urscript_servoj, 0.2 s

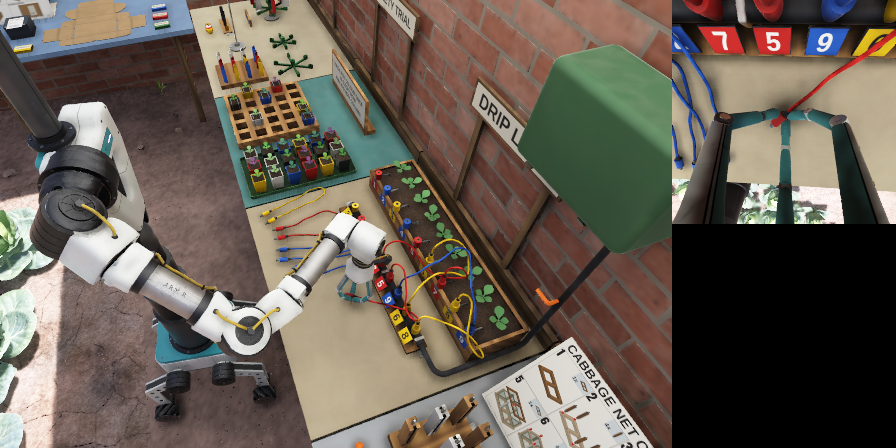R joints 51 31 -64 85 62 -94 157, 579 -174 33, -12 3 -99, -34 -94 1, 10, tips 0 -14 199, 8 7 199, -6 7 198. Torso joints 427. Base. Camera 436 -760 1156, 10 61 -79, 98 -18 -1
servoj([0.8881, 0.5366, -1.1123, 1.4905, 1.0858, -1.6345, 2.7328])
rq_move(241)
set_thumb([0.000, -0.014, 0.199])
set_index([0.008, 0.007, 0.199])
set_middle([-0.006, 0.007, 0.198])
set_torso([0.427])
set_base([0.000, 0.000, 0.0000])

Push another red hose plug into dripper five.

servoj([0.8992, 0.5892, -1.1079, 1.6532, 1.0319, -1.6344, 2.7634])
rq_move(255)
set_thumb([0.000, 0.003, 0.193])
set_index([-0.007, -0.004, 0.192])
set_middle([0.007, -0.005, 0.192])
set_base([0.000, 0.000, -0.0002])
